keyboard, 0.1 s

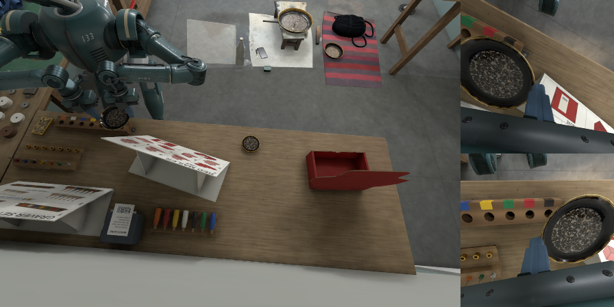R -544 762 471, 14 98 -12, 98 -12 14, 0. L -404 761 485, -2 99 -15, 99 4 15, 0. Base. Camera 906, 2 93 37, 100 -2 0

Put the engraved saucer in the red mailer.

R> d15 r1 w8 e2 L> d16 r1 w4 e2
